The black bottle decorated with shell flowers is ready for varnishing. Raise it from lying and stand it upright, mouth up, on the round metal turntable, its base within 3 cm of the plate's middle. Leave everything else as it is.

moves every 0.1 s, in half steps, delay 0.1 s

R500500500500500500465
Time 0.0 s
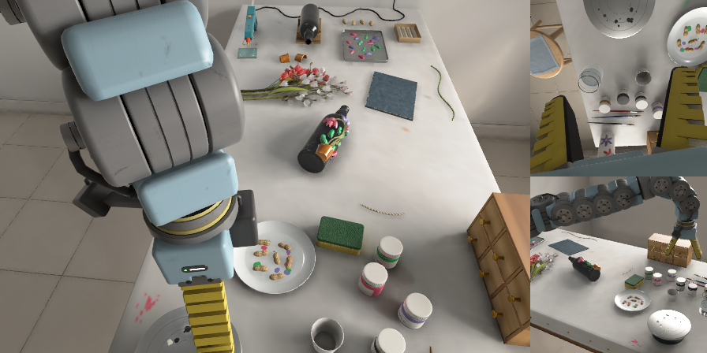C547 R486588292504600499490502600092e457523343

R503498505497496499500
R507500512495488496500
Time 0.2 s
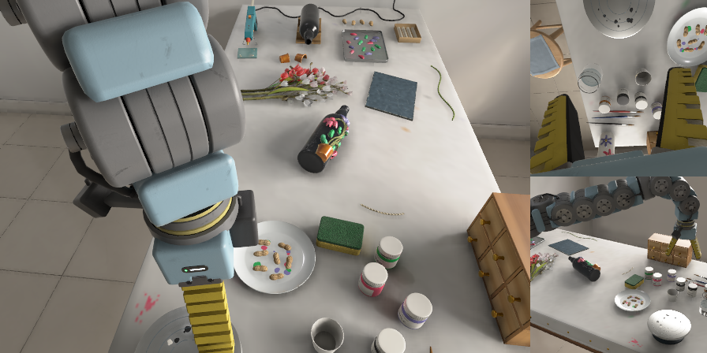C547 R486588292505600498489503599073e457523344

R513502525492476493500
R516504535486468491500
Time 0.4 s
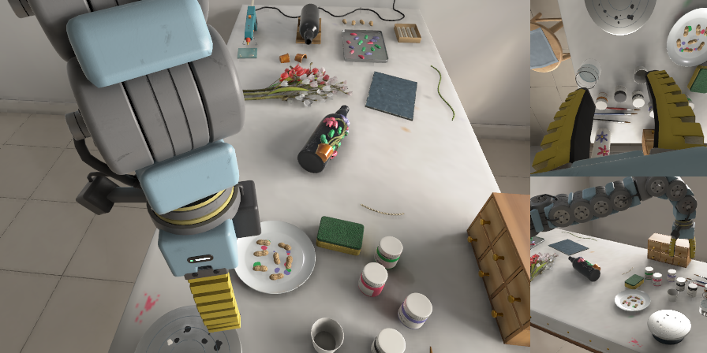C547 R488588294508600496481506598058e457526348

R518504538485466492500
R516502530486472494500
